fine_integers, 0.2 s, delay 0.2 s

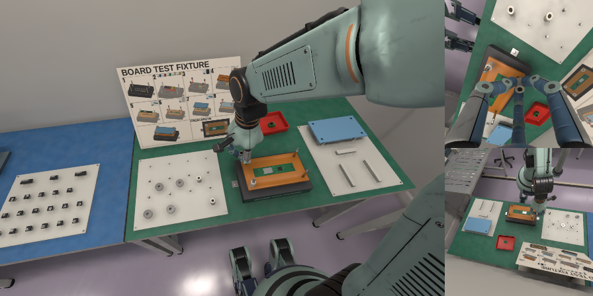R 344 87 151, -1 1 -100, 100 -1 -1, 10, tips 0 -12 146, 12 7 146, -11 6 146. Base. Head -10 56. Camera 50 197 643, 55 -10 -83, -17 -98 0
34417,8687,15092,-22175,-22048,61,956,0,-1174,14581,1179,667,14621,-1147,622,14619,0,0,0,-1745,9760

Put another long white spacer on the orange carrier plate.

35704,6021,13554,-22251,-22142,117,0,0,-120,14026,-321,-233,13621,379,-218,13669,-4,0,0,-1745,9756
